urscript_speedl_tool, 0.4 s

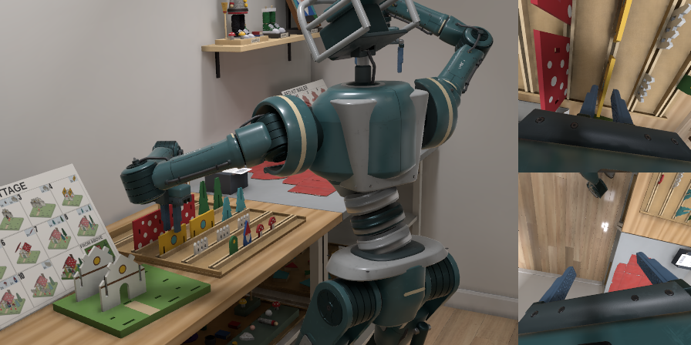R 345 252 2075, 0 100 1, -100 0 7, 110. L -258 627 1798, 0 100 0, 86 0 -50, 25. Base. Camera 1510, -1 26 97, 100 3 0

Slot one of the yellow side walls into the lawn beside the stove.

speedl(in_tool([0.000, 0.000, 0.000, 0.00, 0.00, 0.00]), a=5) # right
rq_move(0) # right
speedl(in_tool([-0.002, 0.001, 0.039, 0.00, 0.00, 0.00]), a=5) # left
rq_move(198) # left
set_base([0.000, 0.000, 0.000])
